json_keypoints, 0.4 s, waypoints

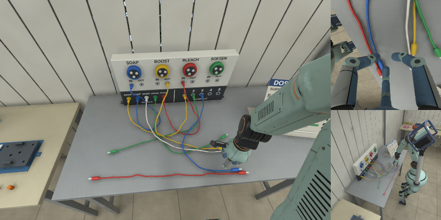R 278 -93 53, 1 -1 -100, 66 -75 1, 30, tips 0 -23 146, 20 11 146, -20 12 147. Base. Head -6 49. Camera 50 202 676, 66 -7 -75, -10 -99 0
{"arm": {"points": [276.2, -91.5, 173.1, 261.1, -73.8, 52.7, 294.1, -111.4, 53.4], "thumb": [0.0, -22.7, 146.3], "index": [20.1, 11.2, 146.4], "middle": [-20.1, 11.6, 146.7]}, "base": [0.0, 0.0, 0.000], "head": [-0.102, 0.851]}

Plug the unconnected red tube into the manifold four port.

{"arm": {"points": [261.1, -90.1, 166.0, 248.0, -71.0, 45.7, 277.0, -111.3, 46.4], "thumb": [0.0, -22.9, 146.4], "index": [19.5, 10.9, 146.4], "middle": [-19.7, 11.6, 146.2]}}
